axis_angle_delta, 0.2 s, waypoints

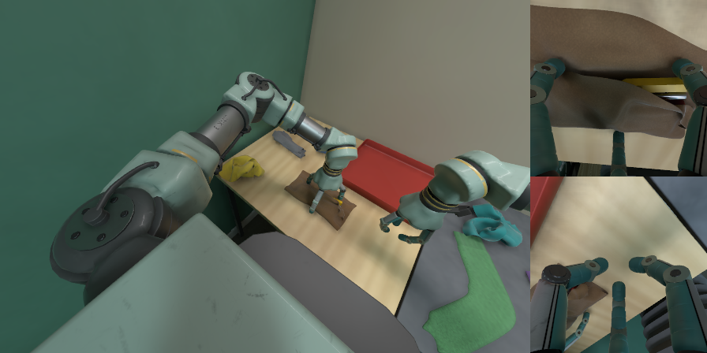R 483 -107 100, 0 0 -100, -99 -11 0, 30, tips 0 -23 146, 20 11 147, -20 12 146. L 509 127 17, 1 1 -100, 58 -82 0, 135, tips 0 75 147, 66 -38 147, -65 -38 147. Base. Camera 86 49 588, 49 41 -77, 64 -77 0

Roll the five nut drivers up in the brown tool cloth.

right gripper: 3.0; thumb: 0.0 0.0 0.0; index: 0.0 0.0 0.0; middle: 0.0 0.0 0.0
left position: -0.3 0.0 0.0; rotation: 0.14 -0.77 -0.63 0.1; gripper: 11.3; thumb: 0.0 -1.2 0.0; index: -0.9 0.5 0.0; middle: 0.9 0.6 0.0
base: 0.0 0.0 0.0
